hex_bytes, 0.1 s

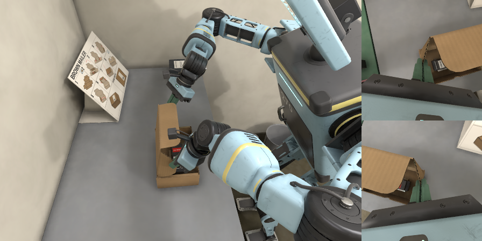R -50 623 672, -48 84 -24, -53 -7 84, 2. L -23 623 412, -52 84 14, 36 7 93, 2. Base. Camera 801, 0 72 70, 100 0 0

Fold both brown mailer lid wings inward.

8067BA7FE768805931FFF80684A80689E8056C7FFF800800800
